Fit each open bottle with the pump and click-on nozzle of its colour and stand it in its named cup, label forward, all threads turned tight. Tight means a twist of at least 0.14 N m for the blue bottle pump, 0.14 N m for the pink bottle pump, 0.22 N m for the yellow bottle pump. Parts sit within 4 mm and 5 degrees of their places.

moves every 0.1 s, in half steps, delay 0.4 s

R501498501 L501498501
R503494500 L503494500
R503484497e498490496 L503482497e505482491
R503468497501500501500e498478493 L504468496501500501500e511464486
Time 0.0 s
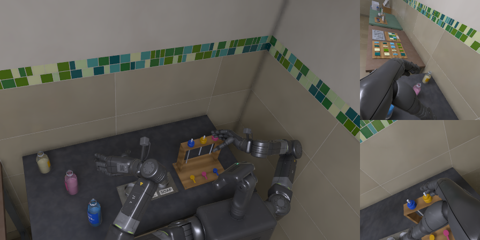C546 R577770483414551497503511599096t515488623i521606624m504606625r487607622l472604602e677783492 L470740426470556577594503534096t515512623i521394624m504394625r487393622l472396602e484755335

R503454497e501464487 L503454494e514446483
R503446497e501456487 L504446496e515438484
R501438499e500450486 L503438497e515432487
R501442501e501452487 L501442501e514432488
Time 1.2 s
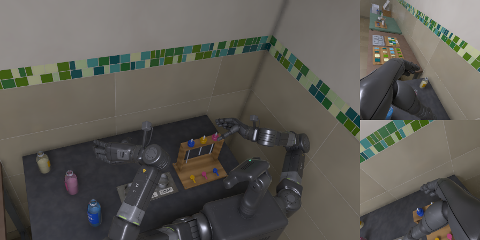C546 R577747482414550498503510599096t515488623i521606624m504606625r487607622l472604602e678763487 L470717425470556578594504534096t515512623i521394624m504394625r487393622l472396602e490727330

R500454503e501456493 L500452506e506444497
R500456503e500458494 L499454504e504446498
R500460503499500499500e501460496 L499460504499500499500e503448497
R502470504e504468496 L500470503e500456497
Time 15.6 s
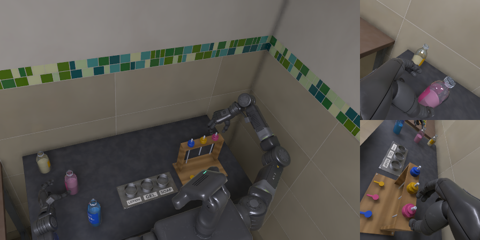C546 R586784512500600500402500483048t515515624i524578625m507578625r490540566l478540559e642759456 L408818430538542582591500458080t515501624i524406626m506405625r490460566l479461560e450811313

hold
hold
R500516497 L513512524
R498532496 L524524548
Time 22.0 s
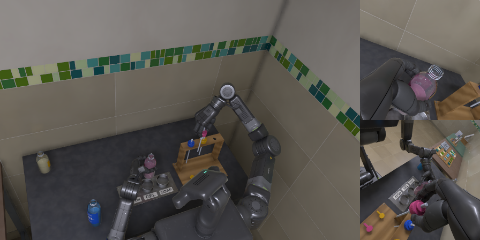C546 R560759483500600500423500436026t516526624i524567625m507567625r490543556l478541551e629749462 L509805466570544557564499423047t515486624i524425625m507422625r490457556l478458551e476828354

R464500482
R490498493 L500504497
hold
L500498497
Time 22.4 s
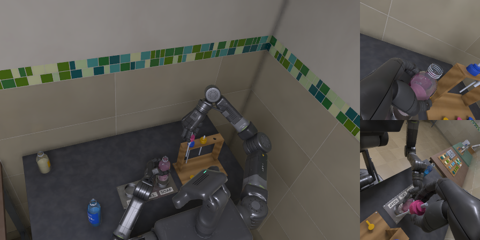C546 R546760475500600499431500427026t516526624i524567625m507567625r490543556l478541551e619750465 L524814470574544552558499418047t517486624i524425625m507422625r490457556l478458551e476827358

R496498496500498500500
R469500489500492500500 L498502496
R439504480501486499500 L498506496t502465491
R424506475501484499500e434490506 L498516496501502501500
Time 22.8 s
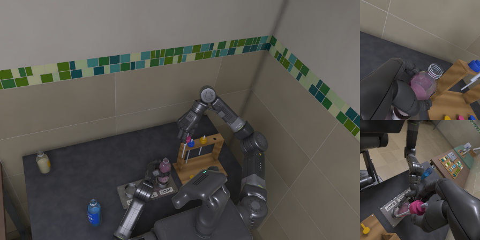C546 R543760474500600499432499426026t516526624i524567625m507567625r490543556l478541551e616750465 L524815469574544552558499418047t517486624i524425625m507422625r490457556l478458551e477827357

R427506475501484501500 L497520497
R442510480501488501500 L498524496
R454516484500490500500 L501526496
R471522489500494500500 L501526496
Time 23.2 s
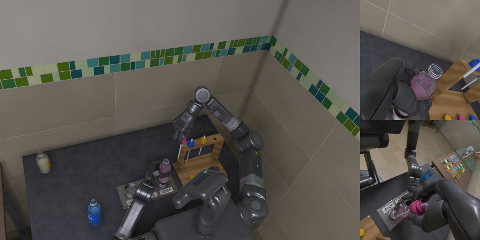C546 R534761472500600499438500421026t516526624i524567625m507567625r490543556l478541551e607749466 L524817469574544551557499418047t516486624i524425625m507422625r490457556l478458551e477828356

R487524493 L501524499
R497518497 L499514499
hold
L500500497
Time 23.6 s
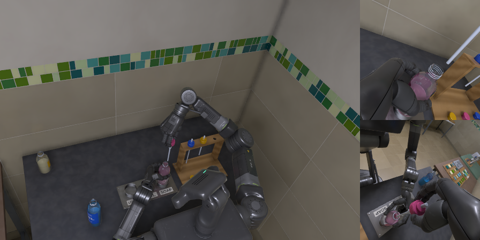C546 R525764469501600499444500417026t516526624i524567625m507567625r490543556l478541551e600749466 L524822469574544551557500418047t516486624i524425625m507422625r490457556l478458551e477828354

R500498497
hold
hold
hold
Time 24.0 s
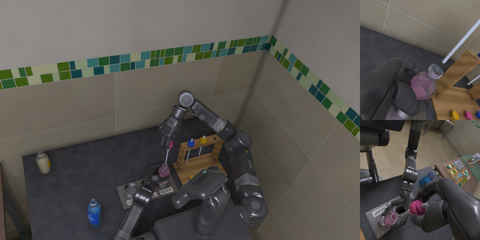C546 R524767469500600500444500417026t516526624i524567625m507567625r490543556l478541551e599751466 L524825469574544551557500418047t516486624i524425625m507422625r490457556l478458551e477828353

R501498496
hold
hold
hold
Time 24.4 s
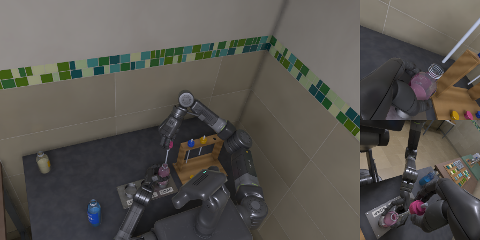C546 R524767469500600500444500417026t516526624i524567625m507567625r490543556l478541551e599751466 L524825469574544551557500418047t516486624i524425625m507422625r490457556l478458551e477828353

R497514497501498499500
R496532496503498497500
R496556496503498497500
R499566499503496497500e510532498
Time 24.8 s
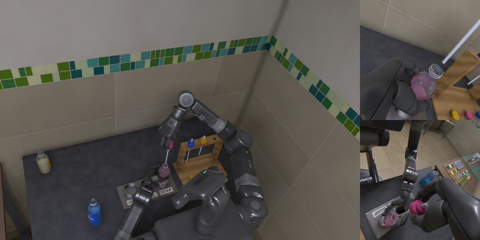C546 R524767468500600499444500417026t516526624i524567625m507567625r490543556l478541551e599751466 L524825469574544551557500418047t517486624i524425625m507422625r490457556l478458551e477828353

R501578499501488499500e504536498
R501582499500476500500e498538496
R500588497500468503500e487540496 Lt501465491m499516496
R500586497501464501500
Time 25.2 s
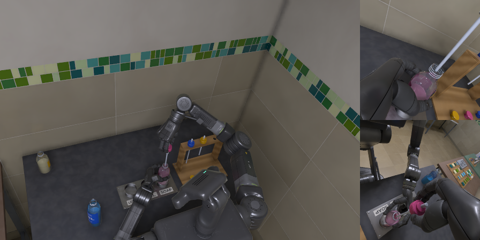C546 R523776468502600501445502416026t516526624i524567625m507567625r490543556l478541551e599756466 L524825469574544551557500418047t517486624i524425625m507422625r490457556l478458551e477828353

R500574497500468500500
R501560496500474500500
R500544497500484500500
R501534499500490500500
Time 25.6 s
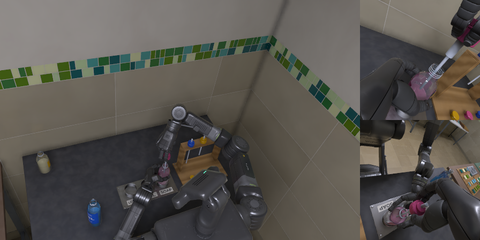C546 R523793468501600502462502408026t516526624i524567625m507567625r490543556l478541551e598763466 L524825469574544551557500418047t517486624i524425625m507422625r490457556l478458551e477828353

R501528499500494500500
R501526499500502500500
R500516497501538499500
R500506500501580499500e572514500
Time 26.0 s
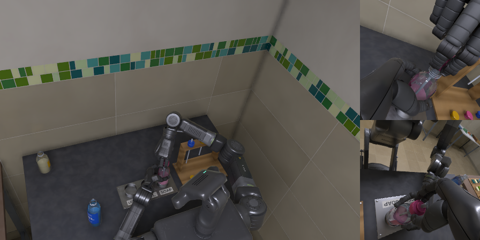C546 R523802468501600502474502404026t516526624i524567625m507567625r490543556l478541551e595767465 L524825469574544551557500418047t517486624i524425625m507422625r490457556l478458551e477828353

R501504499501606499500
R501504499501614501500
R500504500500616500500
R500502500500614500500e580496488
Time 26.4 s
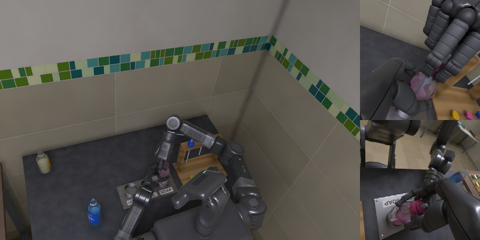C546 R523806468502600502462502408026t516526624i524567625m507566624r490543556l478541551e597769464 L524825469574544551557500418047t516486624i524425625m507423625r490457556l478458551e477828353

R500504500500614500500
R500502500501610501500
R500504500500610500500 Lt500465491
R500504500500608500500
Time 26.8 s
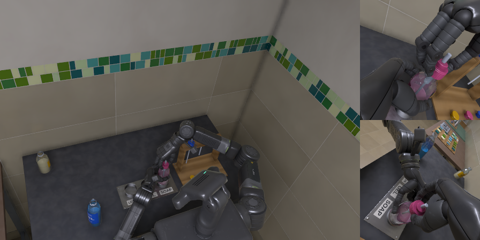C546 R523806468503600500406503466026t516526624i524567625m507566624r490543556l478541551e617771463 L524825469574544551557500418047t516485624i524425625m507422625r490457556l478458551e477828353

R499504501501610499500
R499502501501612499500
R499502501501614499500
R499502501500616500500
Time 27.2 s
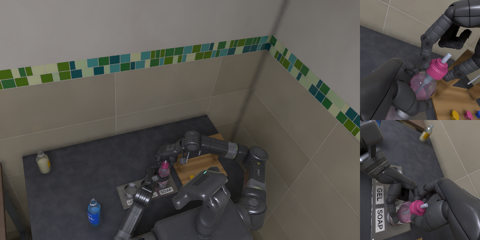C546 R524806468502600498407503535026t516526624i524566625m507566624r490543556l478541551e623770462 L524825469574544551557500418047t516485624i524425625m507422625r490457556l478458551e477828353

R500502500501616499500e401504508
R500502500500614497500e401468511
R500502500500616497500e403434512
R501502501501612499500t504529490i497485496m499488496e407412508
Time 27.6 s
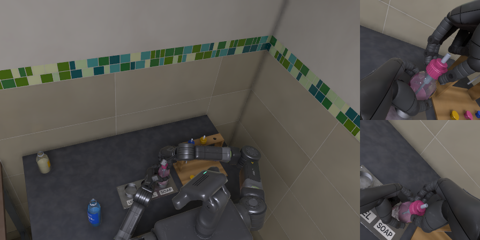C546 R524807468501600497446503584026t516526624i524566625m507566624r490543556l478541551e615772463 L524825469574544551557500418047t516485624i524425625m507422625r490457556l478458551e477828353

R501502501501582499500t502513497i499494498m500495498e438428504
R501500501501542499500t501500500i500501500m501500500
Rt501499500m501501500
Rt501499500i500502500m500502500 L500500500500498500500
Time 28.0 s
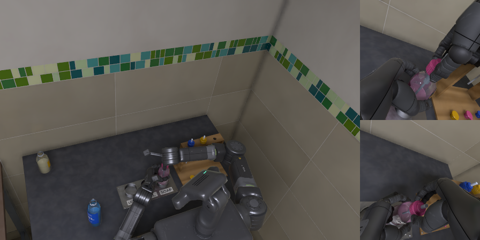C546 R524807468498600497526503596026t515525624i524566625m506566624r490543556l478541551e594764465 L524825469574544551557500418047t516485624i524425625m507422625r490457556l478458551e477828353

R501500501500502500500t501499500i500503500m500502500
R500500500500498500500t501499499i500503500m500503500
R499500499500468500500t501494499i500507500m500507500r500498503l500499501e520456505
R499498499500426500500m500506501r500497504l501498505e553428509
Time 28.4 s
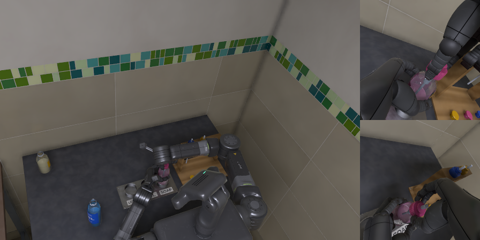C546 R524807469499600498543503590030t515522625i524567625m507567624r490543556l478541551e590759465 L524825469574544551557500418047t516485624i524425625m507422625r490457556l478458551e477828353

R501496499500398500500t500497501r500498506l500499504
R503496497500390500500t499500501r500499503l500499503
R501496499500388500500r500500502l500500502
R501496499500388503500t500501500r500500502
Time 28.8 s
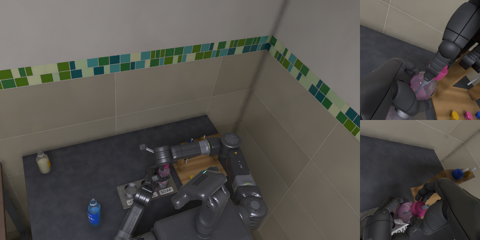C546 R523807469499600498532503595039t516519624i524572625m507572624r490542557l478541552e590757465 L524825469574543551557499418047t516485624i524425625m507422625r490457556l478458551e478829353

R501498499500386503500t500501500l501500502e596500486
R500498497500386503500r500500502
R500494500500396503500r500500502l500500502
R499496499500404503500r500500502l500500502
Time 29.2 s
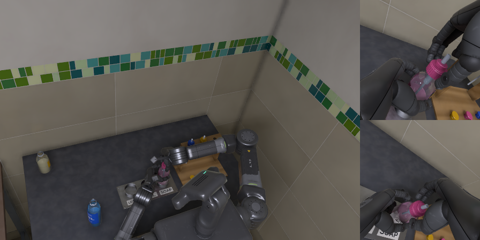C546 R524807469502600498453503588043t515517625i524575625m507575625r490540562l478540556e612749466 L524825469574544551557499418047t516485624i524425625m507422625r490457556l478458551e478829353

R497496500500412503500r500500502
R497498500500414503500
R499496501499414501500
R500498500499406501500e472546506
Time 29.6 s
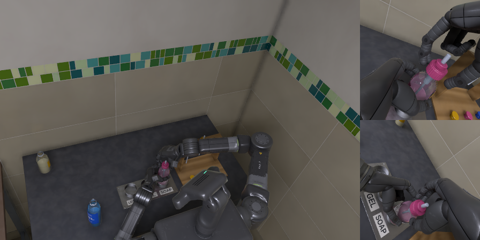C546 R524807468502600499407502536042t515518625i524575625m507575625r490540565l478539559e624749464 L524825469574544551557500418047t516485624i524425625m507422625r490457556l478458551e478829353

R500498497499396501500
R498500496500388503500
R497496497500386503500t500501500m499499500
R498496496499386501500t500505500i500496501m499495500
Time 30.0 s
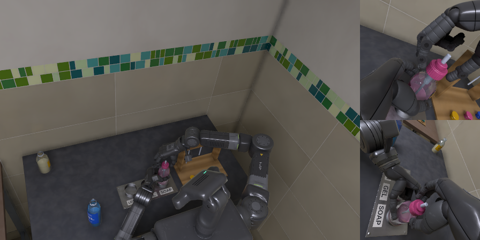C546 R524807469502600499401502488042t515518625i524575625m507575625r490540566l478539559e624751464 L524825469574544551557500418047t516485624i524425625m507422625r490457556l478458551e478829353

R500496497499386501500e397498504
R500498497500412500500i500496500m500497500
R499498499501454499500t500506499i499497499m500497499
R500498500501486499500t500501500i500499500m501500500
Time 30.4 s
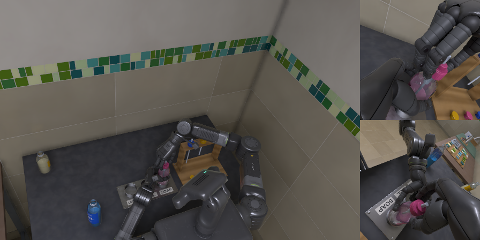C546 R524806469500600499441500420040t515519625i524575625m506574625r490540566l478539559e607760466 L524825469574544551557499418047t516485624i524425625m507422625r490457556l478458551e478828353

hold
R501498499t500499500i500496500
Ri500494500
Ri500494500 Lt502466491i497518496
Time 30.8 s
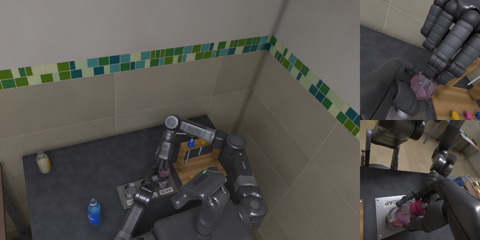C546 R523806468500600499476499403031t515524624i524570625m506570625r490540566l478539559e597759466 L524825469574543551557499418047t516485624i524425625m507422625r490457556l478458551e478829353

Rt500508499i499497499m499497499
Rt501516497i499494498m499493498r500500497l501500498
Rt501517496i499493498m499493498
Rt501517496i499491498m500493498r500500497l501500497
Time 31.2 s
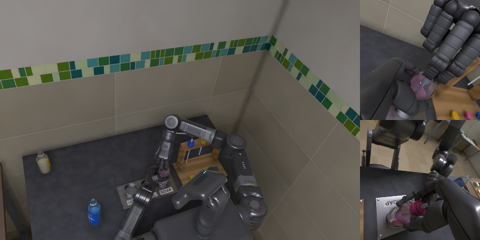C546 R523806468500600499476499403032t515522624i524568626m507570625r490540566l478539559e596759466 L524825469574544552557499418047t516485624i524425625m507422625r490457556l478458551e478829353

Rt502519494i498489497m500491497r500500497
Rt502522493i498488496m500490496r500500497l500500498
Rr500500497l500500498
Rt502523493i498487496m500488496r500500497l500500498
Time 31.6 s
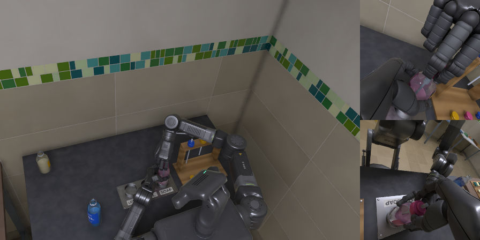C546 R524806468500600499476499403028t515526624i524568626m506569625r490540563l479540557e596759466 L524825469574544552557500418047t516485624i523425625m507422625r490457556l478458551e478829353

R500498497500510500500t503526492i498485496m499487496l500501498
R500498497500546500500t503528490i498484495r500501497l500501498
R501498499501584499500t504529489m499487495l500501498
R503498500503608500500l500501498e603498496
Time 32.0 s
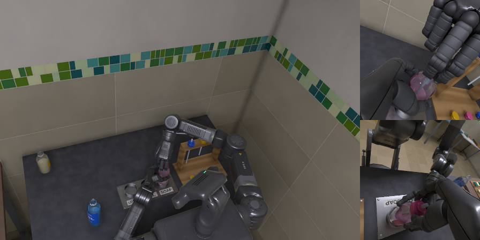C546 R524806468500600499476499403027t515526624i524567625m506568624r490540560l479540555e596759466 L524825469574544552557500418047t516485624i523425625m507422625r490457556l478458551e478829353

R501498499501612501500t504532487i497483494m500485494r499501499
R501498499501610501500t505536485i496481493m500483493l500501499e594476488 L500500497
R500498497500608500500t506539482i496479492m500481492r499501499
R500498497500600500500r500502499
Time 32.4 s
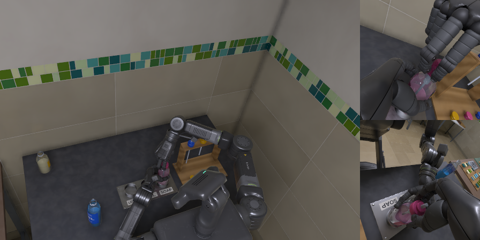C546 R524807468501600500444500417025t514527624i525566625m505567625r490541557l478541552e603760466 L524825469574543551557500418047t516485624i523425625m507422625r490457556l478458551e478829353

R499498499500594500500
R499498499500588500500t505536485i497480493m500483493
R499498499500590500500t505539482i496478492m499481492
R499498499500592500500t505536485i496481493m499483493
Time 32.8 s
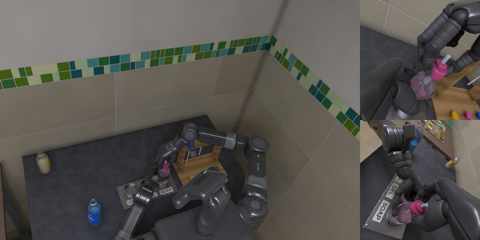C546 R524807468501600500402501482025t515527624i524567625m506567624r490542556l478542551e623755464 L524825469574544552557500418047t516485624i523425625m507422625r490457556l478458551e478829353

R499498499501598499500t504532487i497483494m499485494
R499498499501606499500t505536485i497480493m501484493
R497498500501612499500t505539482i497478492m501482492
R497498500500614500500
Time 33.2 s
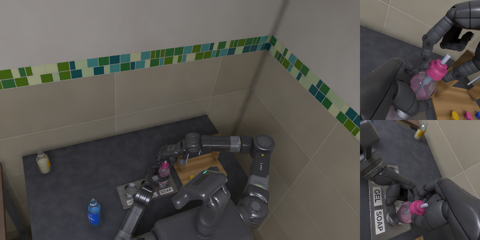C546 R524807468500600499408501540025t515527624i524567625m505567624r490543556l478542551e625751463 L524825469574544552557500418047t516485624i523425625m507422625r490457556l478458551e478829353

R497498500501614499500
R499498499501614499500e391498504 Lt501466490
R499498499501614499500e390460497
R499498499501610499500t504533487i497483494m499485494e394430490
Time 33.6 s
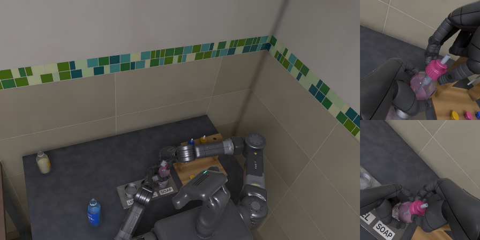C546 R524807468500600499456501590025t515527624i524567625m507567624r490543556l478542551e612753466 L524825469574544552557500418047t516485624i523425625m507422625r490457556l478458551e478829353

R500496500500576497500t501513497i499493498m499494498e428442489
R500496500500536497500t500499500i500501500m500501500
Rt500499500
R503498500500502500500t500499500i500502500m501502500
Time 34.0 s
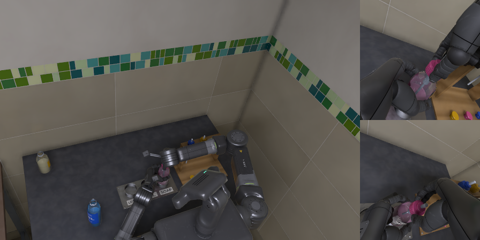C546 R524807468499600500520501598025t515527624i524567625m507567624r490543556l478542551e596752466 L524824469574544552557500418047t516485624i523425625m507422625r490457556l478458551e478828353

Rt501499500i500502500m500502500
Rt501498500i500503500m500503500
Rt501499499i500502500m500501500
R500500497500494500500t500497499m500501500e504490501
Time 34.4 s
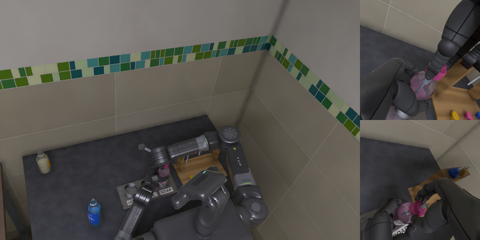C546 R523807468500600500543500590031t514523625i524569625m507569625r490543556l478542551e587745465 L524824469574544552557500418047t516485624i523425625m507422625r490457556l478458551e478829353

R501500499500462500500t500495499i500504500m500504500r500499502l500500503e523462499
R500498500499424501500t500496500r500498506l501498505
R503498500499398501500t500498500r500498504l500499503
R503498497499390501500t500500501r500498506l501498505
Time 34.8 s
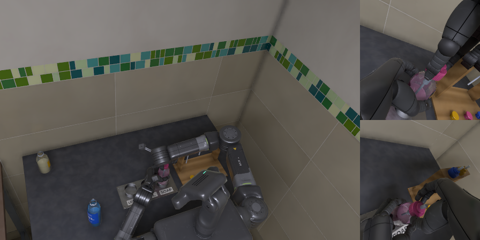C546 R524807468500600500543500590035t515521624i524571625m507571625r490543556l478542551e587745465 L524824469574544552557500418047t516485624i523425625m506422625r490457556l478458551e478829353

R501498499500388500500r500499505
R500498500500386500500
R500498500499390501500t500501500l500500502e599502489
R501498499499392501500r500500501
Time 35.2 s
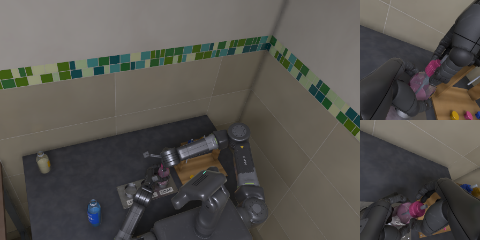C546 R523807468500600499496501600043t515517624i524575625m507575625r490541560l478540555e596740465 L524825469574544552557500418047t515485624i523425625m506422625r490457556l478458551e478829353

R500498500500402503500r500500501
R500500500500414503500
R499498501499422501500
R497496500499424501500
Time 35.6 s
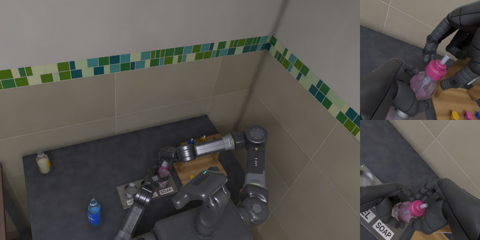C546 R524807468501600499430501571042t515518624i524575625m507575625r490540565l479539559e615740465 L524824469574544552557500418047t515485624i523425625m506422625r490457556l478458551e478829353

R497496500499426501500
R497498500500424503500e490560507
R499500499500414500500e480586509 Lt500466491m500517495
R500502497500402500500
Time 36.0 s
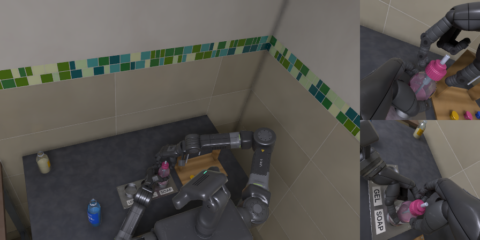C546 R524807468501600499401501516042t515518624i524575625m507575625r490540566l478539559e623741463 L524824469574544552557500418047t515485624i523425625m506422625r490457556l478458551e478828353

R500498497500394500500
R499500499500390500500t500502500i500498500m499499500
R497498497500388503500t500505500i500495500m499496500
R499498499499390501500e397502504
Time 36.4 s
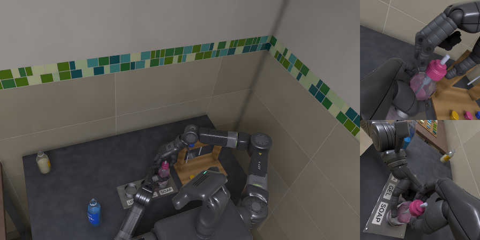C546 R524807468501600499405500469042t515518624i524575625m507575625r490540566l478539559e622750464 L524824469574544552558500418047t515485624i523425625m507422625r490457556l478458551e478829353

R500498497500420500500t501507499i499497500
R501496499501462499500t500501500i500499500m500500501
Rt501507498i499496499m500497499
Rt501519495i499489498m500491497r500500497l501500498
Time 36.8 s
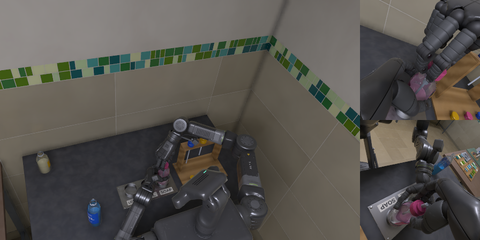C546 R524807468499600499449499414036t515521624i524572625m506573625r490540566l478539559e607758466 L524825469574544552558500418047t515485624i523425625m507422625r490457556l478458551e478828353

Rt503534487i498482495m500483494
R499498499500502500500t504538484i498480493m500482493r500500497l501500497
R499498499501532499500i497479493m499482493r500500497
R500500497501572499500t504538483m499482493r500500497l501500498
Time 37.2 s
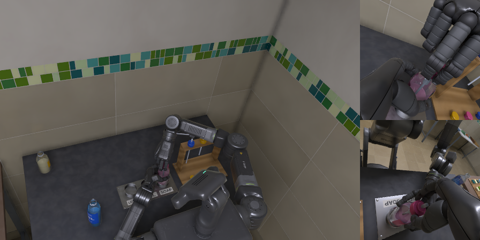C546 R524807468500600499473499404030t515525624i524569625m506570625r490540566l478539559e598757466 L524824469574544552557500418047t515485624i523425625m507422625r490457556l478458551e478829353

R503500497503604500500r500500497l500500498e599494498
R503500497501610501500r500500497l500500498
R501498499501610501500
R499500499500608500500r500501497l500501498e576464487
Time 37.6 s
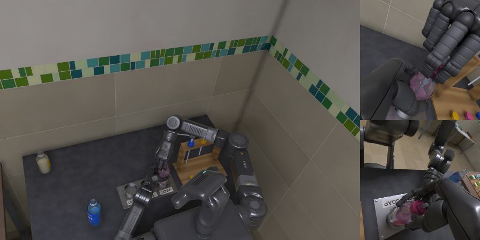C546 R523807468501600500454500411025t515527624i524567625m505568624r490540561l479539556e603757466 L524824469574543552557499418047t515485624i523425625m507422625r490457556l478458551e478829353

R499498499500600500500e552448489
R500498500500590500500
R499498501500582500500r499501499l500501498
R499500501500580500500e500462497
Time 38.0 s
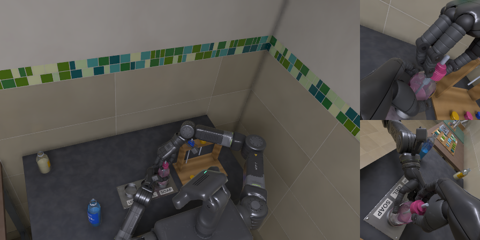C546 R524807468501600500407501464025t515528624i523568625m506568624r490540559l479540554e620754464 L524825469574544552557500418047t515485624i523425625m507422625r490457556l478458551e478828353

R500500500500580500500 Lt502466491i499518496m499517495
R500500500500580500500r500501499
R499500501501588499500
R499500501501600499500e441496513
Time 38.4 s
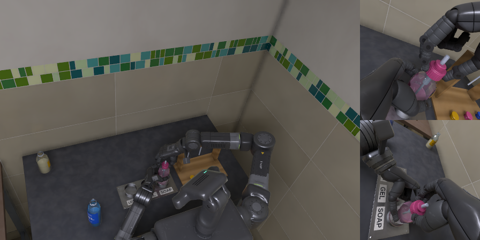C546 R524807468500600499401501513025t515528624i523568625m506568624r490541557l478541552e624747463 L524824469574544551557499418047t515485624i523425625m507422625r490457556l478458551e478828353

R497500500501608499500
R497500500501612499500
R497500500501612499500e396504508
R500500500501612499500
